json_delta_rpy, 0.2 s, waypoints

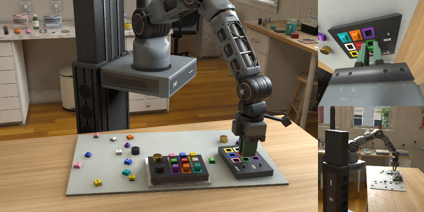R 506 -290 860, 0 0 -100, 58 -81 0, 14. Base. Camera 664 -1268 1392, -38 84 -38, 91 41 1

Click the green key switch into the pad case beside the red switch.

{"arm": {"position": {"x": -0.2, "y": 0.1, "z": -10.8}, "rotation": {"roll": 0.2, "pitch": 0.0, "yaw": 0.0}, "grip": 0.00}, "base": {"forward": 0.1, "left": 0.0, "turn_left": -0.1}}
